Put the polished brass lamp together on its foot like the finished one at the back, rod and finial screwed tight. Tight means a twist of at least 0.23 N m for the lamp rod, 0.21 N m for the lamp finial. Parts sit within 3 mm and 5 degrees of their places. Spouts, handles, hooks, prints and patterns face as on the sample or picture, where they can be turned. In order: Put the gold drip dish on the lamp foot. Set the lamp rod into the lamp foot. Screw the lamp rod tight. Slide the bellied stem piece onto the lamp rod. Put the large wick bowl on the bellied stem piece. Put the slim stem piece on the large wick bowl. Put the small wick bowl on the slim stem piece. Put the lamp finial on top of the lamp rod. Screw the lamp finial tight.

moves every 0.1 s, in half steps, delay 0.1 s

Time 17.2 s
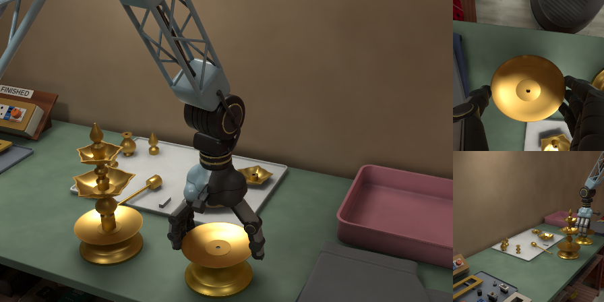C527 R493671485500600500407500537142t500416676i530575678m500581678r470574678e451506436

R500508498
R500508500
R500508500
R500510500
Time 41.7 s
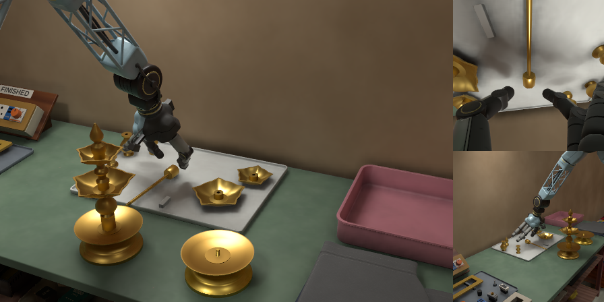C527 R460675581518591536418494556056t500459676i530624657m500539678r470621660e411526489

Ri500501499r500504497
hold
R500500498r500503497
Ri500502498r500501499
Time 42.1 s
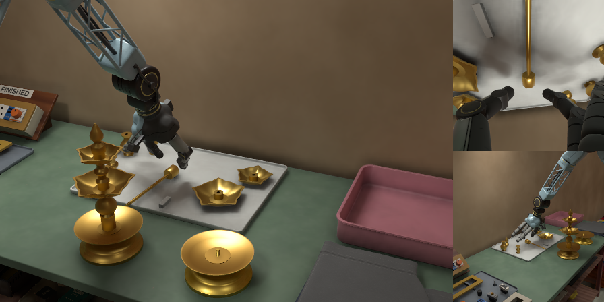C527 R460675581518591536418494556056t500459676i530623658m500539678r470624657e411525489

hold
hold
R498506500502498500500t500503500i500502498m500497500
R496516500t500505500m500495500
R496528500500496500500
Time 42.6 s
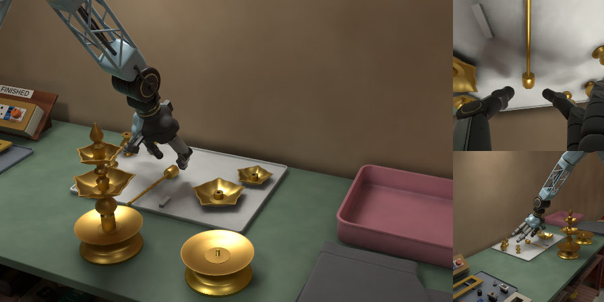C527 R460676581518591537417493556054t500460676i530622659m500537678r470625657e412525489

R494536501500494500500t500505500m500495500
R498536502t500505500m500495500
R502532498500496500500t500505500
R498520500t500505500m500496500
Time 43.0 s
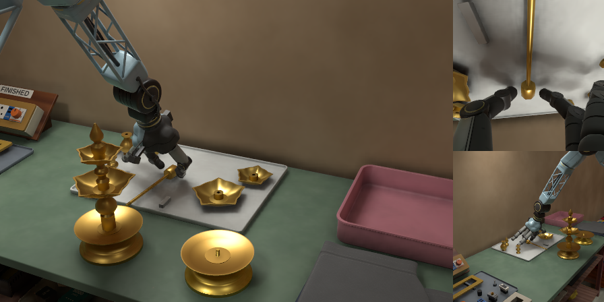C527 R460683581517591538416493553041t500467676i530622659m500531678r470625657e416530491

R498514498502496500500t500504500m500496500
Rt500504500m500496500
R500506500t500504500m500496500
Rt500504500m500496500
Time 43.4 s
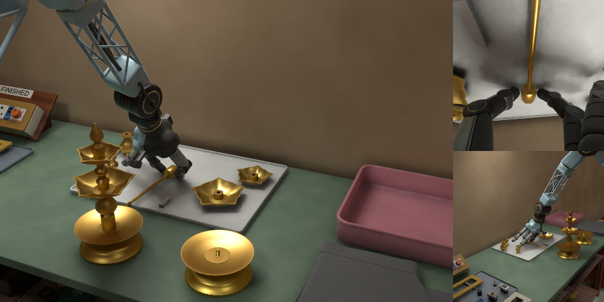C527 R460685581516591538415494552033t500470675i530622659m500527678r470625657e418530491

Rt500504500m500496500
Rt500504500m500496500
Rt500504500m500501500
Rt500501500
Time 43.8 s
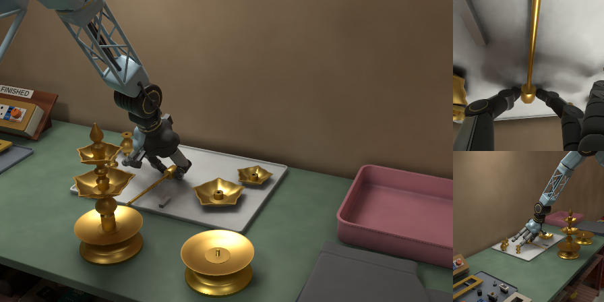C527 R460685581517591538415494552028t500472676i530622659m500523678r470625657e417530491

Rt500510497i500501499m500484494r500497503
Rt500521492i500497502m500467485r500493506
Rt500529487i500494505m500457477r500493506
Ri500492506m500459478r500492506
Ri500494504r500492506
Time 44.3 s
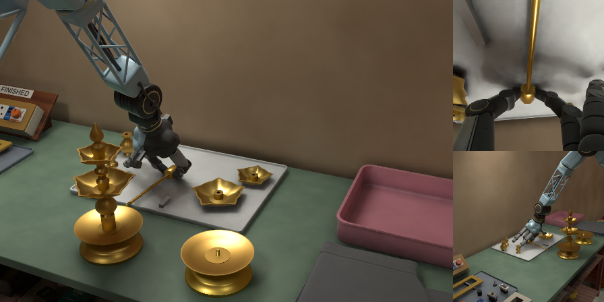C527 R460685581517591538415494552023t500474675i530616664m500520677r470619662e417530491

R498502500i500496503r500492506
R498490500i500499500r500492505
R498476498498500502500r500492505
R506458484491496505500i500501499r500492505
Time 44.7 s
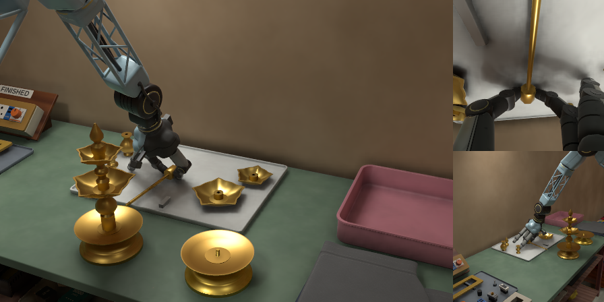C527 R459684581516591538415493552023t500475675i530607671m500521677r470608669e417529490

R513450467483492510500i500495503r500492505e502470474
R528448442475488514500i500493504r500494503
R529456426468486517500
R534464419462484518500
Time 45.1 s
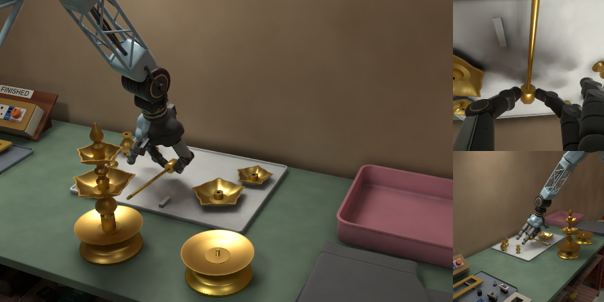C527 R462676575509595529412494548023t500475675i530604672m500521677r470600674e418525486

R536472415460484518500i500496502r500497501
R534478415460484516500
R532482413460484514500r500496501
R534484413460482514500e519522512
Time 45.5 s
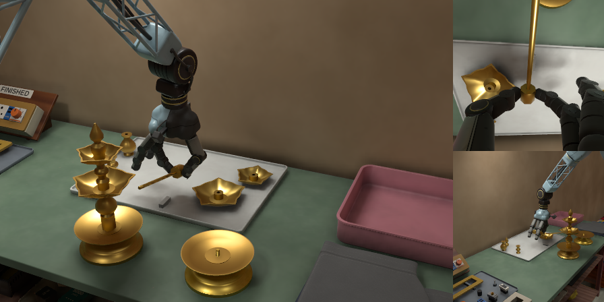C527 R468671557496600504408495539023t500475675i530599675m500521677r470597675e424524483

R534488413458482514500i500498501
R534488413459484512500
R535490411457484510500
R535492411457484508500
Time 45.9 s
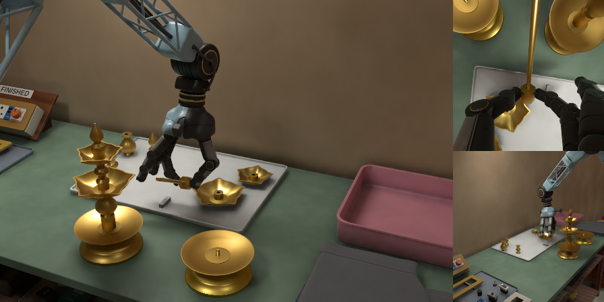C527 R476668537488596473404496528023t500475675i530597676m500521677r470594676e430529485

R530494413457484508500
R530494413457484506500
R533496411457484506500e503540530
R533498411457482504500
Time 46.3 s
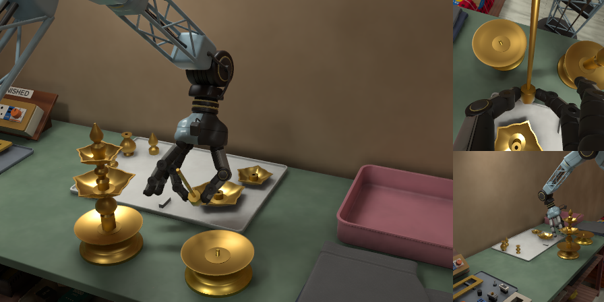C527 R481667521488585449402497519023t500475675i530597676m500521677r470594676e432534488

R530500413457482504500
R531504411456482502500
R530508413456484500500
R525512424458484500500
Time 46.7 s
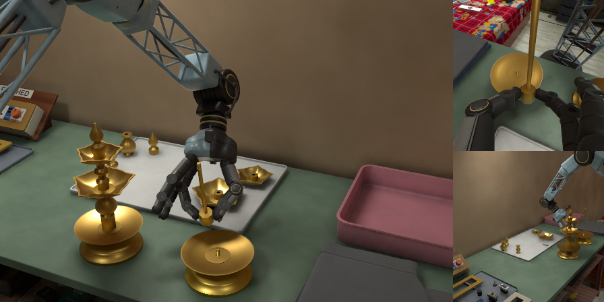C527 R488666502493567426400499508023t500475675i530597676m500521677r470594676e433542493

R520514438460484500500
R514514455466486499500
R509510473474490498500e485546531
R503504486
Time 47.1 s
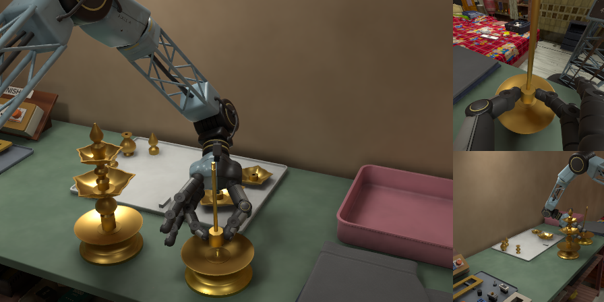C527 R493669489502546411400499498023t500475675i530597676m500521677r470594676e432552500

hold
hold
hold
hold
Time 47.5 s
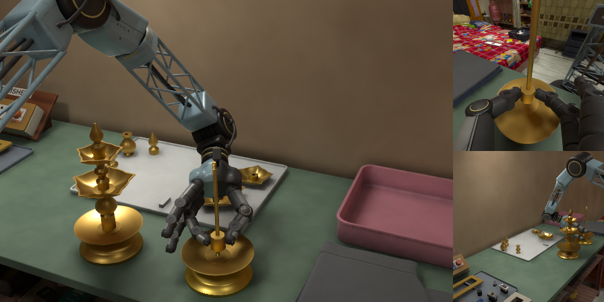C527 R493669488504540409400500496023t500475675i530597676m500521677r470594676e431555502

R500498498498498500500
R500496498494498501500
R498500500
R498506500
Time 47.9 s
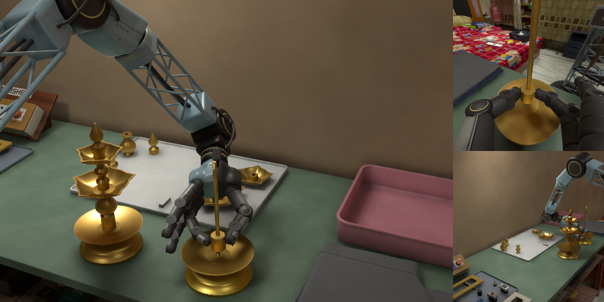C527 R493669487505539408400500495023t500475675i530597676m500521677r470594676e431556502

R500508500
R500510500
R500510500
R500510498
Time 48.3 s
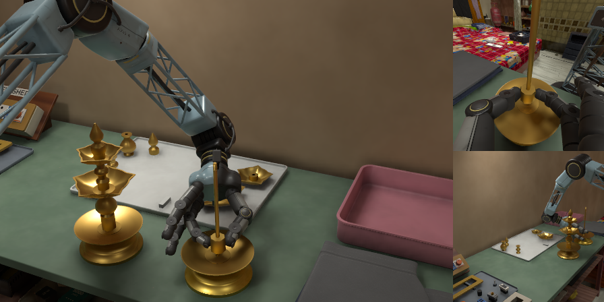C527 R493671487505538408400499495023t500475675i530597676m500521677r470594676e431558503

R500508500
R500504500
hold
hold
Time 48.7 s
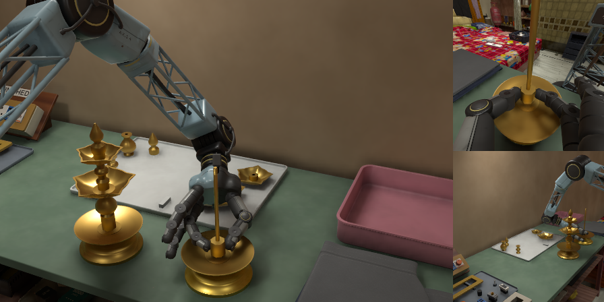C527 R493673487505538408400499495023t500475675i530597676m500521677r470594676e431559503

R500500498t500515495m500478492
R500500498500502500500t500499500m500499500
Rm500501500
R500498498500502500500
R500482498t500499500
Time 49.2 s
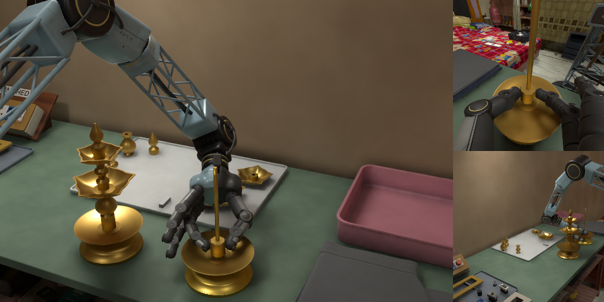C527 R493673487504538408400499496027t500473675i530597676m500523677r470594676e432559503

R500460498i500502499m500501500r500502499
R500436498t500495500i500505497m500505500r500506498
R500422500t500492500i500516491m500509500r500517491
R500416500t500494501i500516490m500508501r500520489e482448480
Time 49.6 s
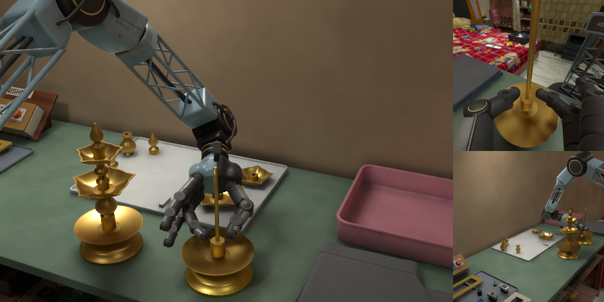C527 R493663487504538408400499496032t500470675i530600674m500526677r470599674e431554501

R500418500i500515490r500519488
R500430500i500511492r500513490
R500446500i500510492r500508493
R500470500i500506494r500505496
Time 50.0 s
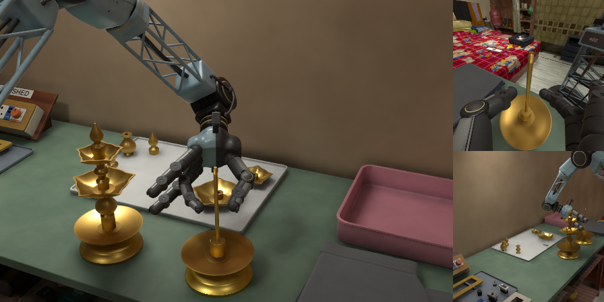C527 R493647487503539408400499496043t500465676i530621661m500532678r470619662e427541495

Rr500505496
Ri500504497r500505496
hold
Rt500502500i500504496m500498500
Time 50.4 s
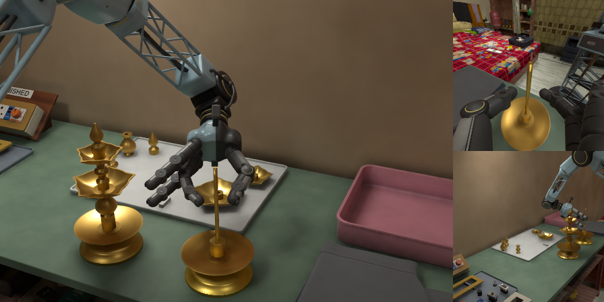C527 R493646487503538408400499496043t500465676i530622659m500532678r470624658e427541495

R500498498508500501500t500505500m500495500
R500496498520500502500t500505500m500495500
R500492496532500501500t500505500m500495500
R500494496538500502500t500505500m500495500
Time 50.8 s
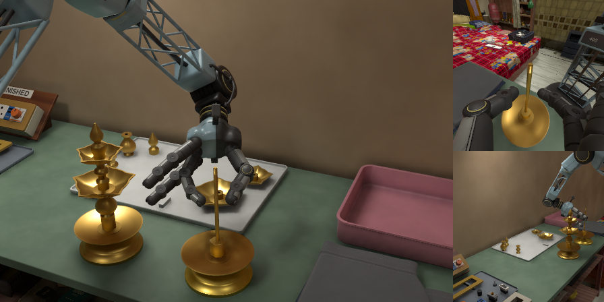C527 R493645487503546411400499496035t500470676i530624657m500528678r470625657e427537493

R500494496542500502500t500501500m500499500
R500492496542500502500t500506498i500497502m500490497r500497502
R501492494542502500500t500501500i500501500m500499500r500500499
R500494496542500500500t500503499i500501500m500496499r500501500e491430429
